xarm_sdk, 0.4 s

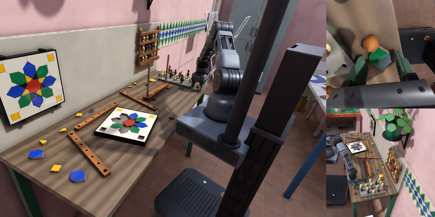R 399 -379 28, 0 -1 -100, -99 -10 0, 59. Base. Camera -200 799 561, 52 -69 -50, -76 -64 10
arm.set_servo_cartesian([398.8, -379.3, 27.6, -180.0, -0.3, -84.1])
arm.set_gripper_position(535)
base.move(0.0, 0.0, 0.0)

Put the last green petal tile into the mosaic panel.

arm.set_servo_cartesian([399.1, -378.9, 19.1, -180.0, -0.2, -84.2])
arm.set_gripper_position(174)
